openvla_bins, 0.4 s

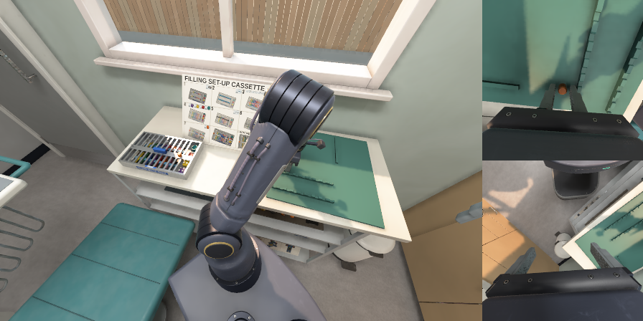R 449 140 287, 0 62 78, -62 -61 49, 110. L 202 21 739, 0 62 78, -24 76 -60, 28. Base. Head 52 52. Camera 622, 0 -62 -78

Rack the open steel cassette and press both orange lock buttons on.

128 128 128 128 128 128 255 128 129 130 128 128 128 18 128 128 128 128 128
